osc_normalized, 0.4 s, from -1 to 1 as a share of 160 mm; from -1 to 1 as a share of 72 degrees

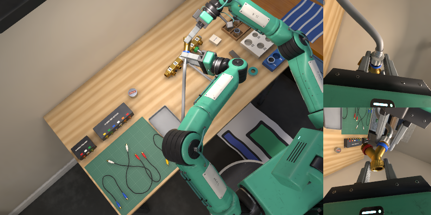R 688 -4 1363, -7 88 -47, -48 38 79, 33. L 635 45 1346, 86 47 -20, 12 19 97, 33. Camera 150 370 2332, 35 -12 -93, -57 -82 -11

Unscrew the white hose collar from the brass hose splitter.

[0.000, 0.004, 0.000, 0.000, 0.000, 0.000, 1.00, 0.001, 0.010, -0.013, -0.408, 0.380, -0.020, 0.55]
